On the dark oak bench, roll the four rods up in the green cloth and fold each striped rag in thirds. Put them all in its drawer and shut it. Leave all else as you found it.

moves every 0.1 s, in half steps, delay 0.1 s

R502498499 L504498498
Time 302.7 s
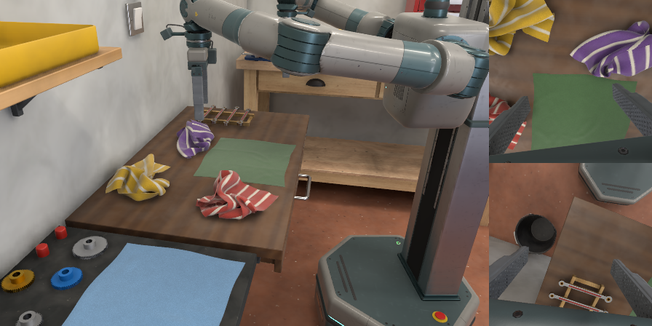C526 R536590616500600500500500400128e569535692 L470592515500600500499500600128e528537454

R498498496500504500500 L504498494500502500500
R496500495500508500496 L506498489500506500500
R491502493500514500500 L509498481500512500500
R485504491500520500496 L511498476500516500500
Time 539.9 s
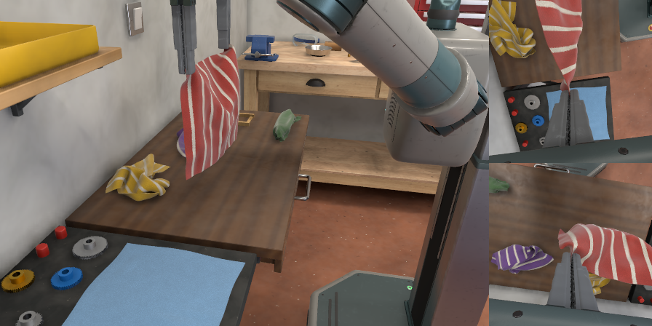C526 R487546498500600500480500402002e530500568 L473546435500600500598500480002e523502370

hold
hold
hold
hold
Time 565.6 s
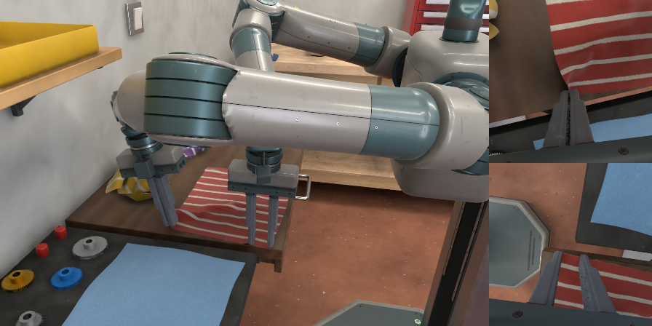C526 R508629416500600500402500521027e508527493 L460627430520598496596479480002e485535361

R503502501
R502504499
R502506499
R502506499
R502504499
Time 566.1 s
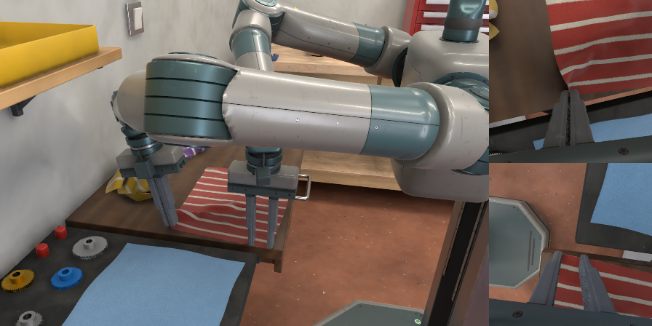C526 R508630416500600500402500521027e508528493 L460627430520598496596479480002e485535361

hold
R503502501500500500496
hold
hold
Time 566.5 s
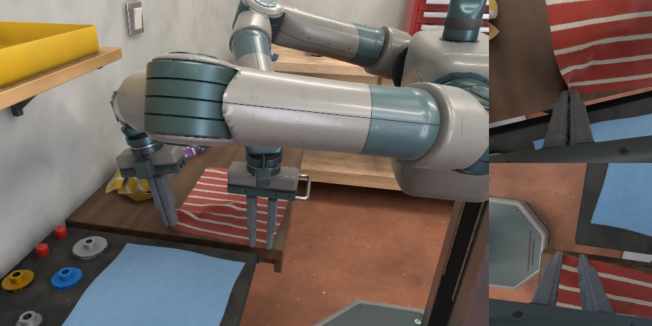C526 R508631416500600501402500521024e508528493 L460627430520598496596479480002e485535361

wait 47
R503502501498500501495
R501502502
R499502503500500500495
R496502502
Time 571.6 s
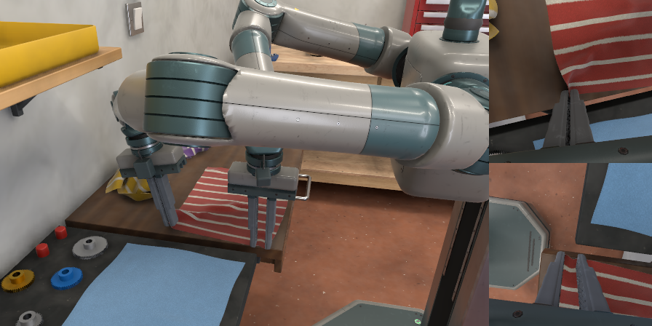C526 R508631416500600500402500521014e508528493 L460627430520598496596479480002e485535361

R494502502500500500496
R493502503
R493502503500500500497
R493502503
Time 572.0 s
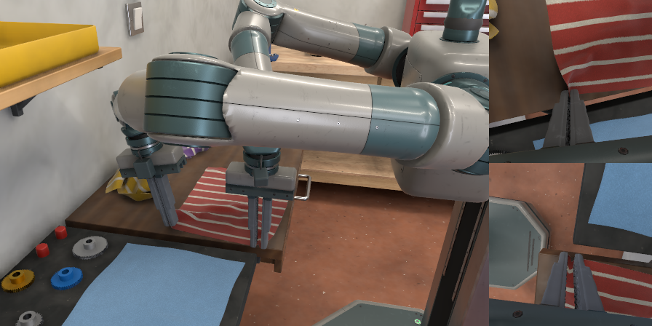C526 R507631416500600500402500521005e508529493 L460627430520598496596479480002e485535361

R495502504500500500495
R495502504
R497502503
hold
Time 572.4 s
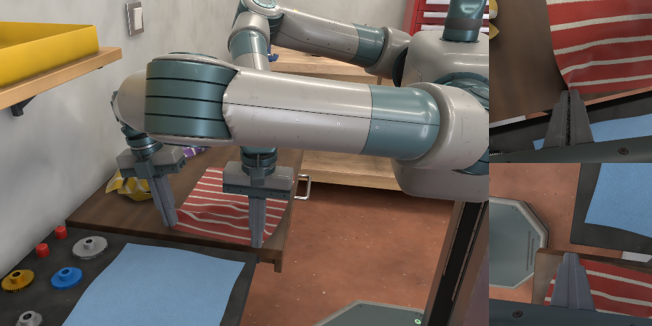C526 R506631416500600500402500521000e508529494 L460627430520598496596479480002e485535361

hold
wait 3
R505502502499500503510
R507502501499500503518 L502496504
R512502502 L502496506
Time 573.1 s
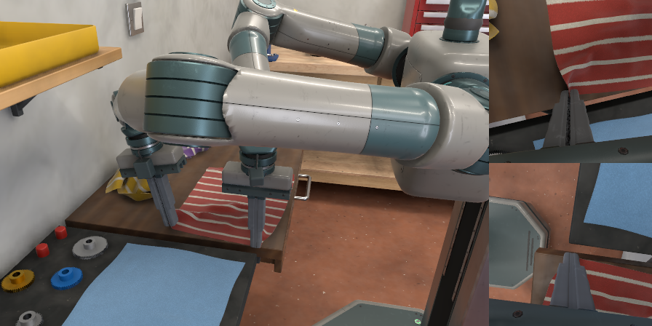C526 R506631416500600500402500521011e508529494 L460627430520598496596479480002e485535361

R516502502500498500509 L504494509
R519502503 L504494509
R517502504 L505494511
R512502508 L504494509
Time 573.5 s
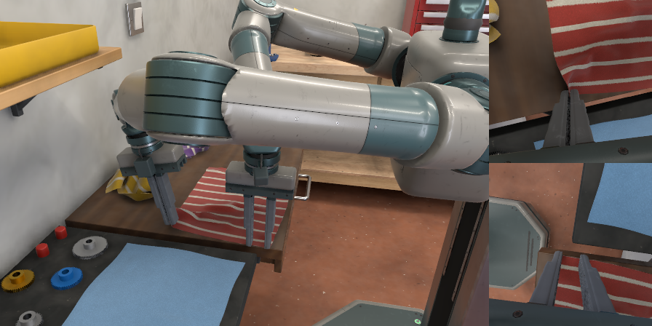C526 R508631416499600500402499520027e508528494 L460627431520598496596479480002e485535362

R509502511 L504496509
R509502516 L504496509
R508502518 L504496509
R507502521 L504494509
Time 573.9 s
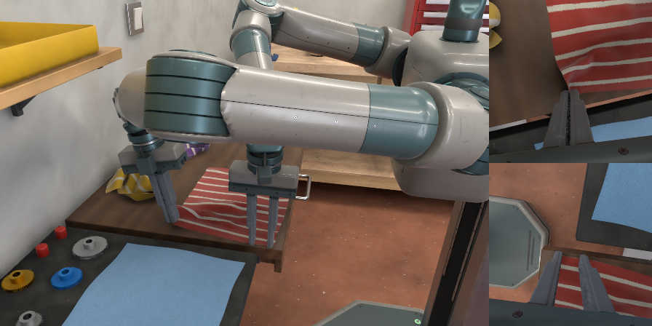C526 R509631418499600500402499520027e508528495 L461626432520598496596479480002e485535363

R507502521
R505502517
R505502513
hold
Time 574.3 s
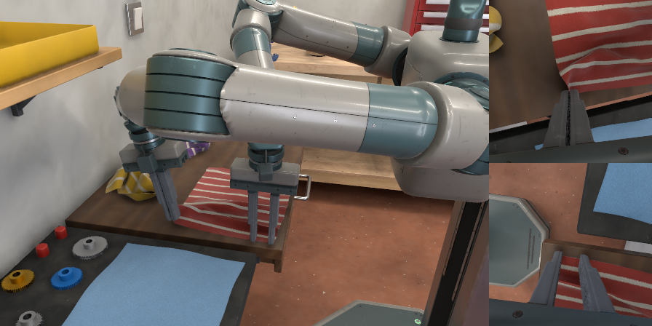C526 R509631420499600500402499520027e508527497 L461626433520598496596479480002e484535364

hold
R504502505
R504502505500500500497
hold
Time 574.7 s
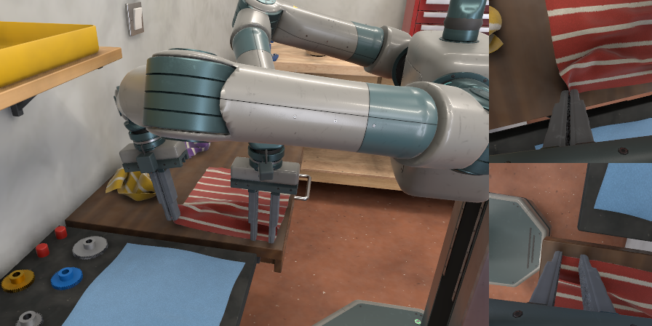C526 R510631421499600500402499520024e508527498 L461626433520598496596479480002e484535364

R503502503500500500497
hold
R501502502500500500497
hold
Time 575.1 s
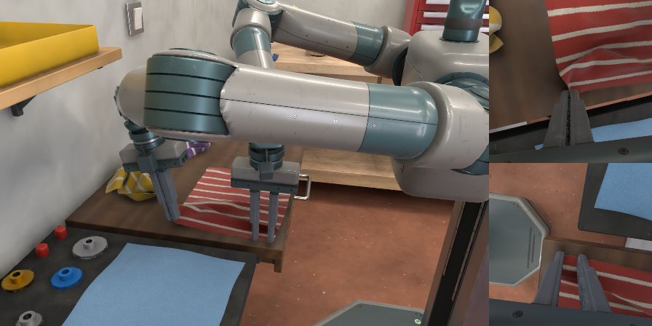C526 R510631421499600500402499520019e508527498 L461626433520598496596479480002e484535364

R499502503500500500495
R497502503
R495502504500500500496
R493502503
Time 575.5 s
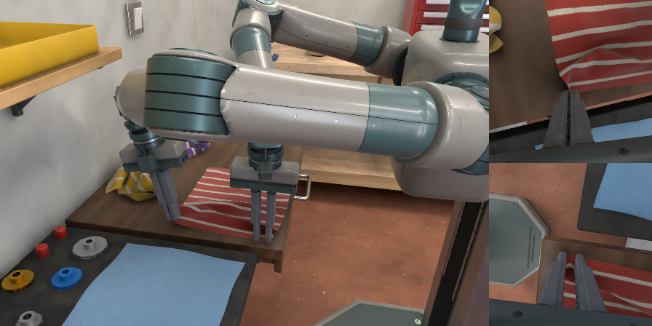C526 R509631421500600500402500520010e508527498 L461626433520598496596479480002e484535364

R491502504500500500497
R491502504
R493502505500500500495
hold
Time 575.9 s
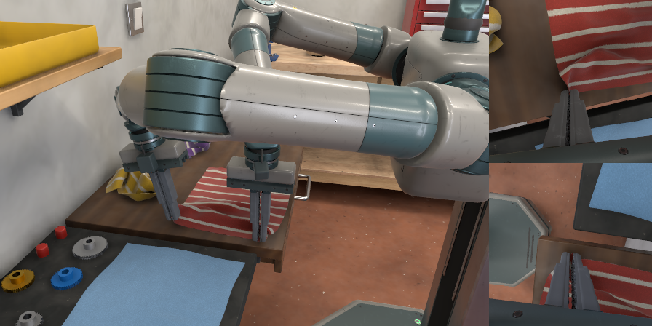C526 R507631421500600500402500520002e508528498 L461626433520598496596479480002e484535364

hold
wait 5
R500494504 L502492504499492503500
R500486506498500501500 L502488504497484503500
R503474507496500502500 L502480504496476506500
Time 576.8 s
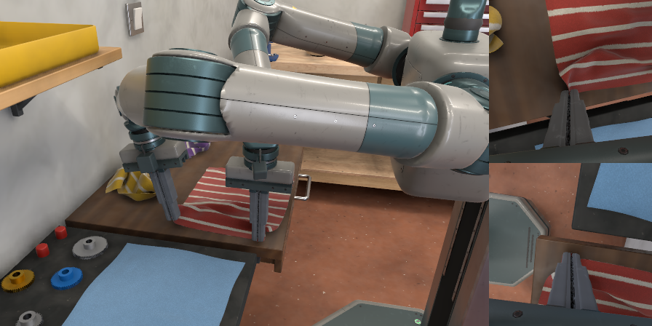C526 R507631422500600500402500520002e508528499 L461626433520598496596479481002e484535364

R506464508494500502500 L503474503495470509500
R506462508492500501500e506476526 L503470503495464509500
R504464509492500501500e506478530 L503472503495460509500e507472501
R505468511492500501500 L502474506494458507500e506472504
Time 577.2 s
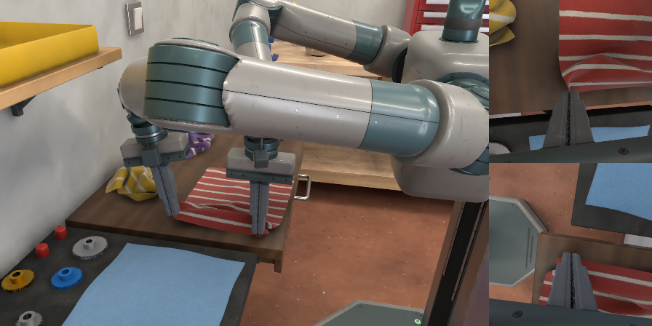C526 R507625423499600497402499520002e509523503 L461622433517599496599483499002e486530363

R505470513492500501500 L502474510494458507500e505474507
R507472517490500502500 L504476514494458507500e504478509
R508474518488500503500 L505476517496458506500e505476511
R509474520487500501500 L507476521497456508500
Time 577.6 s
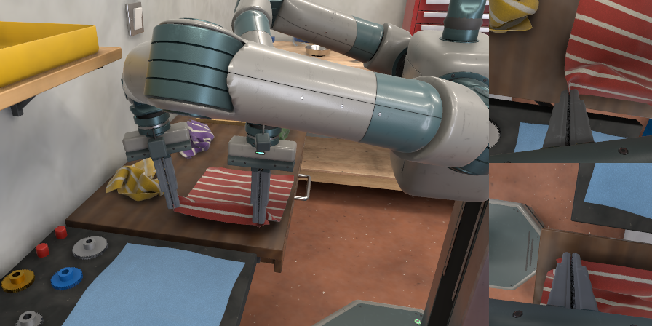C526 R507621425497600492402499520002e510520510 L461618435514599497596487524002e487525364

R507476523487500501500 L506474526497454508500
R508476525486500502500 L506474530495452509500
R509478527486500502500 L507476532496452506500
R510478528486500502500 L508478534496452506500
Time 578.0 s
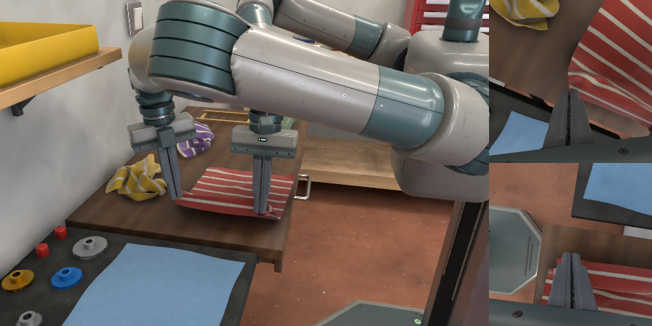C526 R508617429496599484402499520002e511519519 L462614439511599498587492548002e488521367

R510480528484500503500 L506478534496450506500e503474533
R511482530484500503500 L507480536496450506500e504472535
R511482530484500503500 L507480538496450506500e505472537
R511486530484500503500 L509484537498450505500e503476538
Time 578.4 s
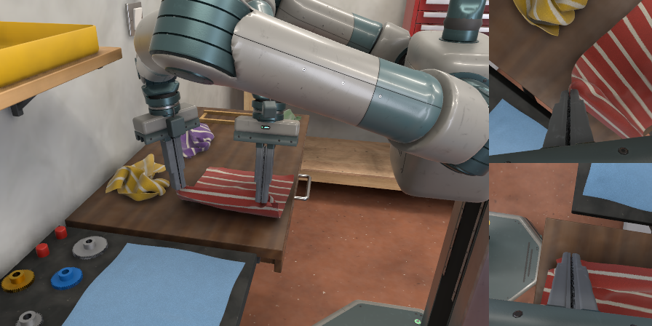C526 R509614433494597475402499520002e513519531 L463611444509600498570495571002e488516372

R510488528484500503500 L508486536498450505500
R510492528484500503500 L508490534497450503500
R509494527486500502500 L508492534497450503500
R509496527486500502500 L507496532497450503500
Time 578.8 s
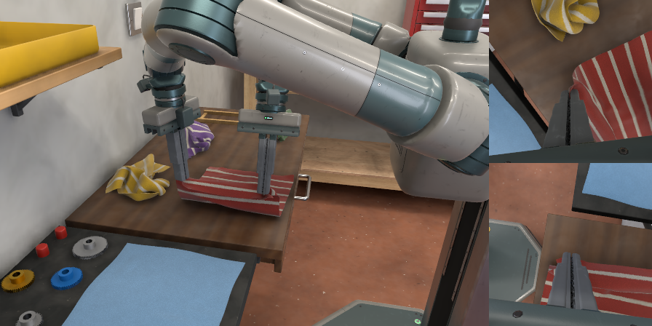C526 R510612437492594467402499520002e515520539 L465609449507600498551498586002e489513376

R509500527486500502500 L507498532497452503500
R509502527486500502500 L506500530496452502500e503488538
R511504526484500503500 L507502532498452501500e502490540
R509506527484500503500 L507504532498450501500e502490540
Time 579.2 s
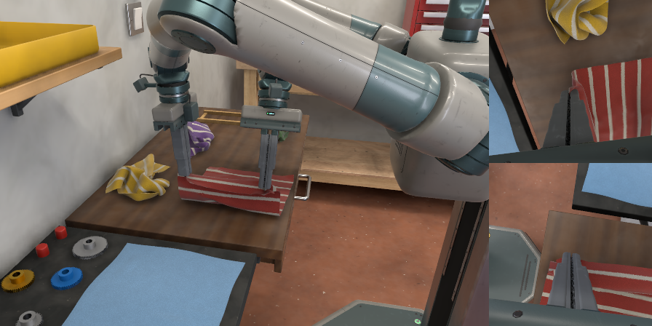C526 R511612442491591460402499520002e518523549 L466609454507600498525500597002e489511381

R509508527484500503500 L507508532497450503500
R509510527484500503500 L507510532497450503500
R509510527484500503500 L507512532496452502500e491518530
R509512527484500503500 L506512530498452501500e489524526
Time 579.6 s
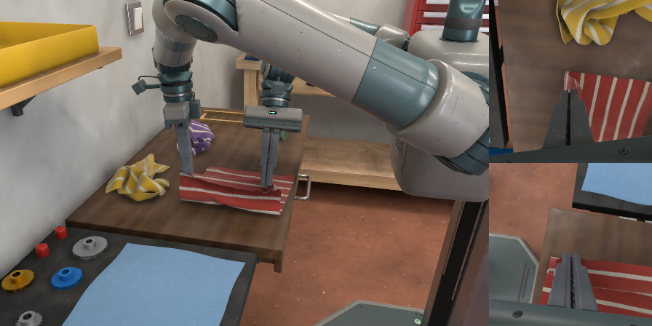C526 R512613446489587451402499520002e521529560 L467611459507600498497502600002e490508388

R509512527486500502500 L506514530498452501500
R511514526486500502500e531542559 L505514528497452503500
R510512524486500502500e531538554 L507514527497452503500
R509514522486500502500e532540551 L506514526497452503500e495512530
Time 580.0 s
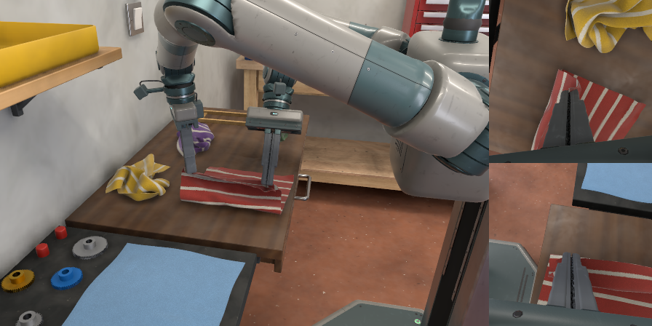C526 R513615451487581443402499521002e527538572 L468614465507600498466504594002e489510394

R509514520486500502500e533540547 L506516524498454501500e489526520
R508514518486500504500 L505516522498456501500e491526519
R507514517488500503500 L506518519498456501500
R507516517488500503500 L505518517498456501500
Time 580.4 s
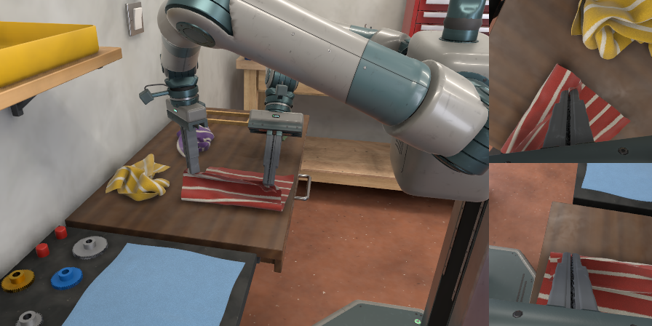C526 R514617455486577437402499521002e531543578 L468616468507600498445506583002e489512396

R507516517488500503500 L504518516496456500500
R506520515488500503500 L504522516495454498500e493522525
R505522513487500501500 L504524516494454496500e487536521
R505524513489500500500 L504526514495454493500
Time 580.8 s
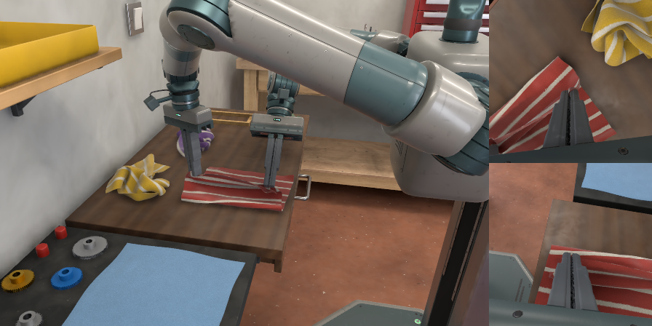C526 R515621458485571432402499521002e537551585 L469620472509600497423508564002e488515401

R505524513490500502500 L503526512495456493500
R505522511490500502500 L504526509495458493500
R504520509490500502500 L504524509493462494500
R505516507492500501500 L503520507493468494500
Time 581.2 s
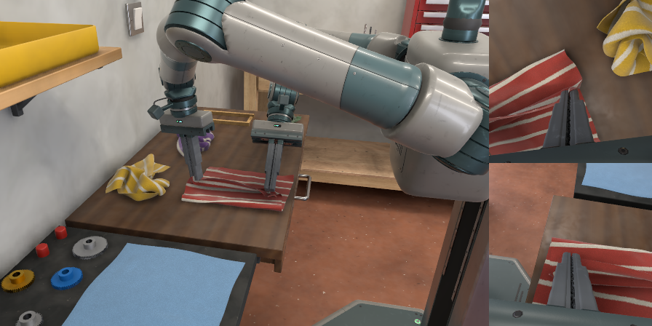C526 R515625460484567427402500521002e542557590 L470625474514599497410514542002e486520405

R504514505 L503516507496476495500
R503508501496500502500 L503510503497484497500
R502504499
hold
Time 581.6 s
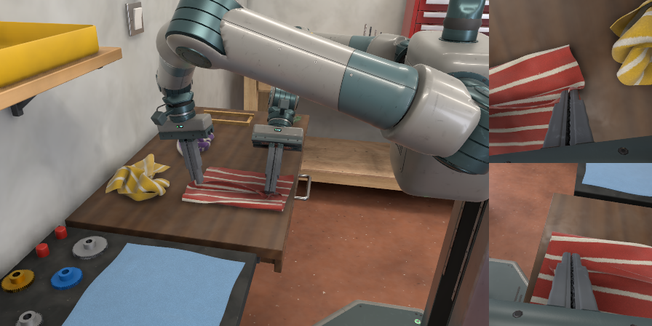C526 R515627461484564425402500521002e544560591 L470627475517599496406517529002e486522407

hold
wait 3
L502498495
L501498493
hold
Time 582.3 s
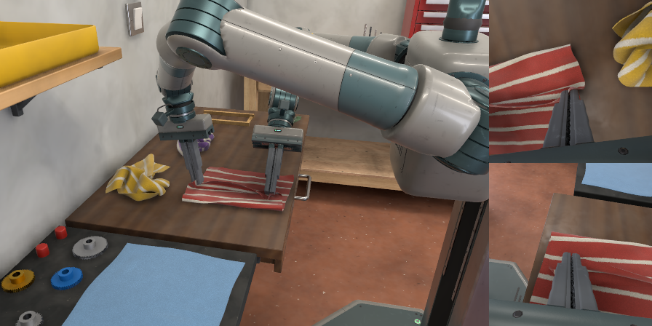C526 R515627462484564425402500521002e544560591 L470627475517599496406517529002e486522407

hold
hold
R501488493504500498500 L500484494
R502474488506500500500 L500470489
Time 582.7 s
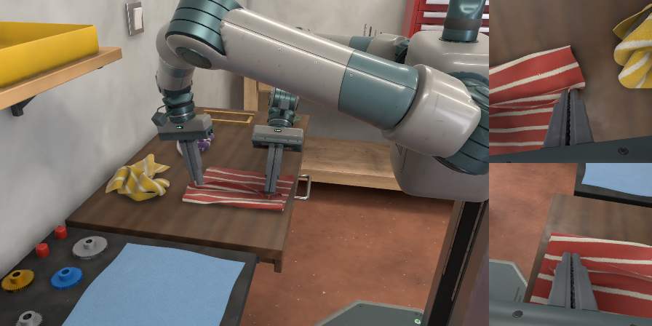C526 R515627462484564425402500521002e544560591 L470627475517599496406517529002e486522406

R499456483508500499500e471448477 L497450484e501492491
R499444477510500498500 L497438477e509468479
R497436473512500497500 L497430473e511460474
R497432471514500496500 L496426469e512458471
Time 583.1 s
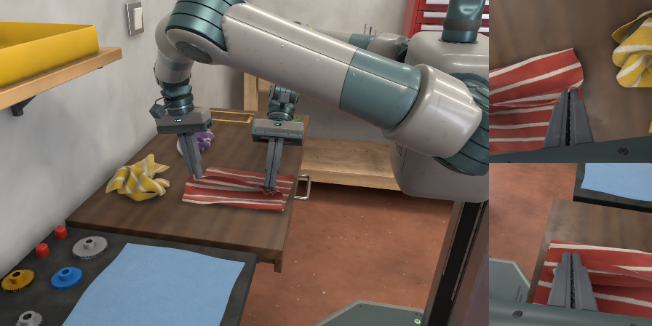C526 R515621460484567427402500521002e541554589 L469621473517598496406517529002e487519403

R498436468514498498500 L498432468e511466469
R497442467514498498500 L495438467e511472469
R495452463514500498500 L496448465e508476468
R496462460514500496500 L496458460e508480466
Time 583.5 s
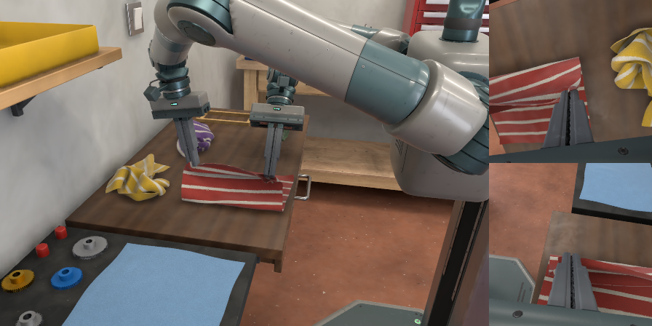C526 R514610454486573433402499520002e533537579 L468609467517599496406517529002e490510397

R499468457514500496500 L497466458e506484463
R500472454514500496500 L498470453e505486461
R500476454512500497500 L497476451e504490459
R498484453510500498500 L497482451e503494462
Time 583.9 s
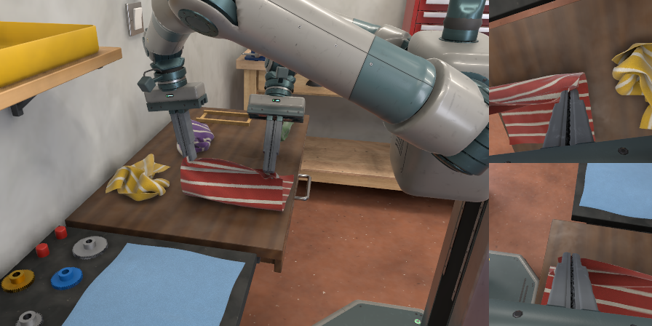C526 R513604447487579440402500520002e527528568 L468603460517599496406517529002e491507390

R496494454508500499500 L495494452
R493504453506500500500 L495504452e493518457
R493514453 L492516451e486534452
R492522451504500500500 L492524451
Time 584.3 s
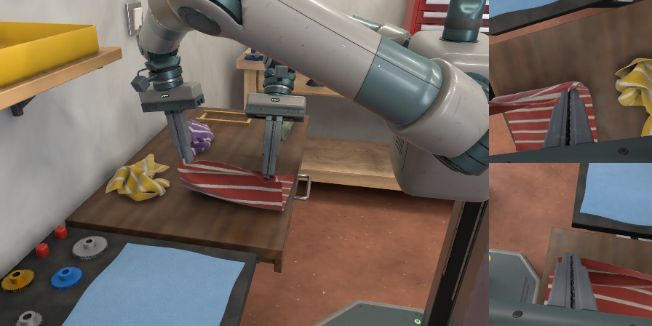C526 R512604441488581443402500520002e523525560 L467602454517599496406517529002e491507384

R493530453 L491530454
R493532457 L493532457
R495532467502500499500 L494534466
R497528477 L497530477
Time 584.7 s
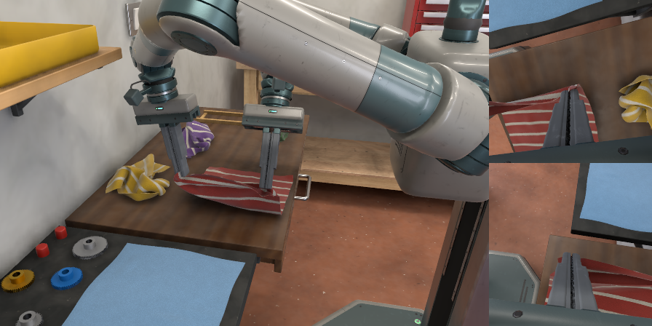C526 R511608433488583445402500520002e517527551 L465607446517598496406517529002e490511377

R501524491500500500500 L501524491
R504520505496502502500 L502520506
R508516518493500503500 L507518521
R508514529490500502500 L509516533
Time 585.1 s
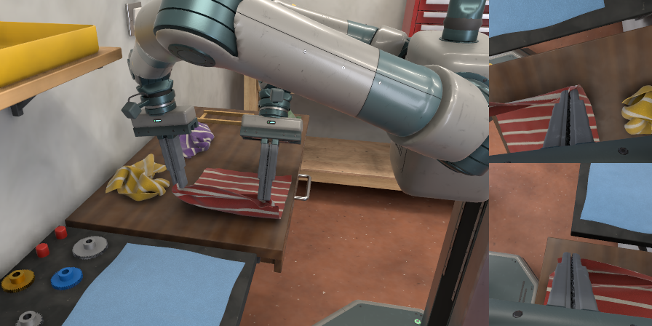C526 R510613430488583445402500520002e515531548 L464612443517598496406517529002e489514375

R510512539488500503500e523536560 L512514543
R512512545486500502500 L511514547
R514512548486500502500 L513514551
R514512548486500502500 L514514553e491514551
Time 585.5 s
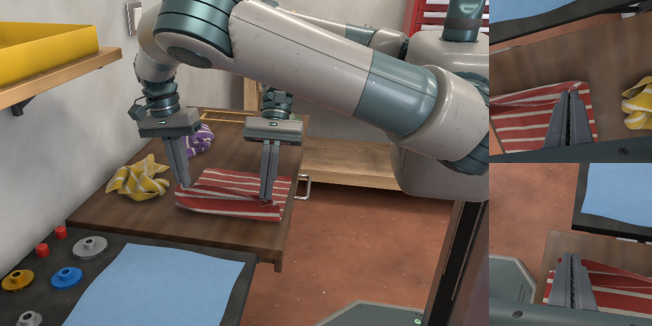C526 R511615437487578439402500521002e519540561 L466615450517598496406517529002e487516382

R513512547486500504500 L513514551e493512551
R512512543486500504500 L513514547e493514546
R512514538488500503500 L512516543e494516542
R510516535490500502500 L512518538e494518537
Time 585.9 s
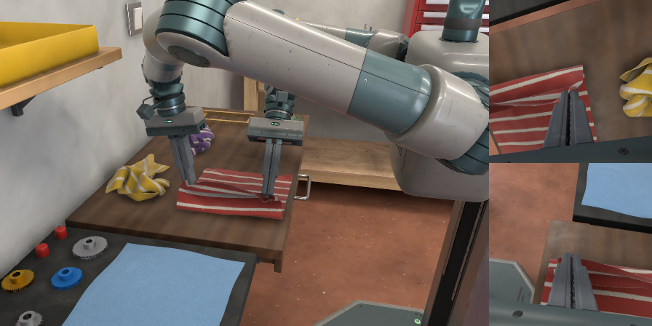C526 R513617445485573433402500521002e526547573 L468618459517598496406517529002e486518390

R509520533490500502500 L511520537e494520537
R509520533490500502500 L508522536e494520537
R509522533490500502500 L508522536e494522537
R509522533490500502500 L508524536e495522539
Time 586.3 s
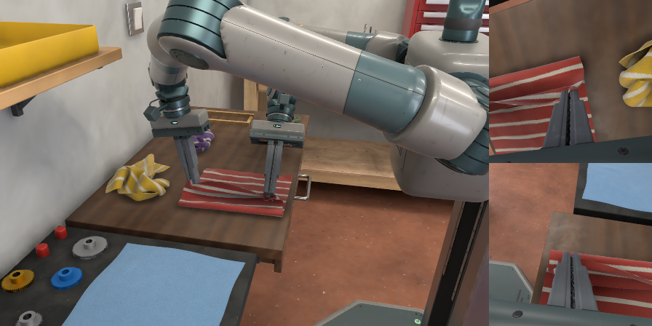C526 R514620450485569429402500521002e531552579 L469621464517598496406517529002e486519394

R509522531492500501500 L510524535e496522536
R508520529492500501500 L509522533e496522536
R508518525493500503500 L508520529e497520529
R507518523494500502500 L508518525e496522528
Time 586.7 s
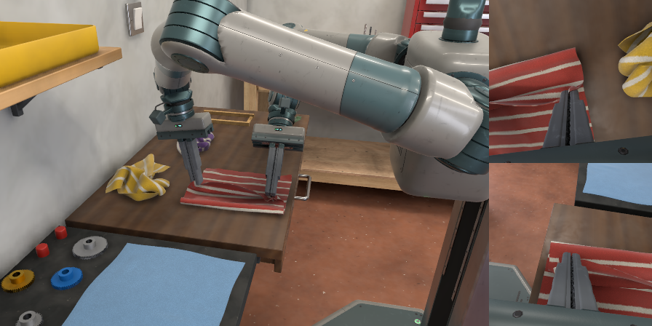C526 R515624455484565426402500521002e538557586 L470625470517598496406517529002e485522400

R508516518494500502500 L507516521e499516522
R506512515 L504512516
L504506509
hold
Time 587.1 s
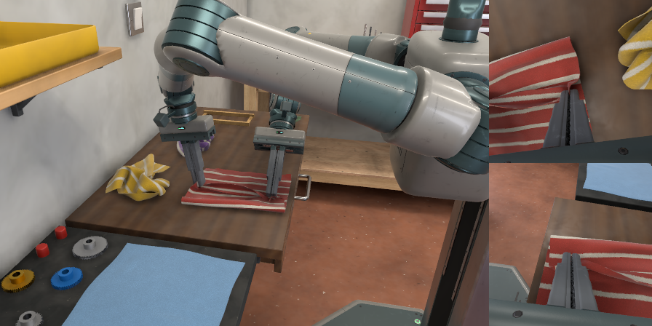C526 R516627459483562423402499521002e543560590 L471628475517598496406517529002e485525405

hold
hold
R504502498499500498510
R507500497500500500511
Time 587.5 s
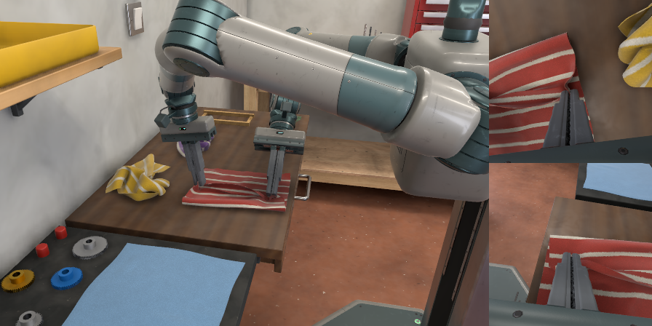C526 R516627460483561423402499521009e543560591 L471628475517598496406517529002e485525405

R510498498
R514496496500500500507
R514496496
R514496496500500500506
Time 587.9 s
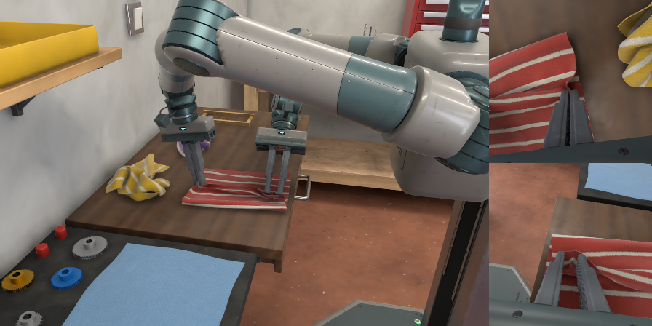C526 R518627460483561423402500521020e544561591 L471628475517599496406517529002e485525405

R512496497
R511496500
R508492503502500499500
R505488507506500498500
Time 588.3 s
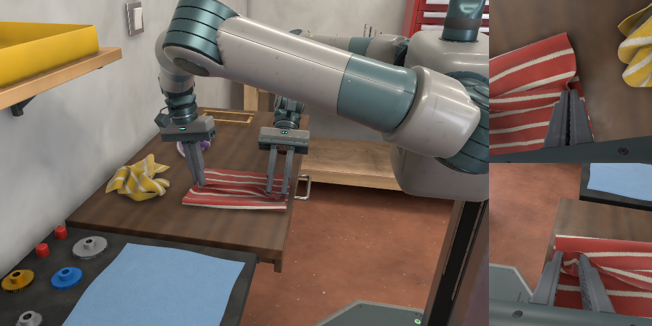C526 R519627460483561423402500521026e545562592 L471628475517599496406517529002e485525405

R505482511508500499500
R505478513512500497500e491438493
R506476515514500498500e488430488
R506474515518500497500e485422485
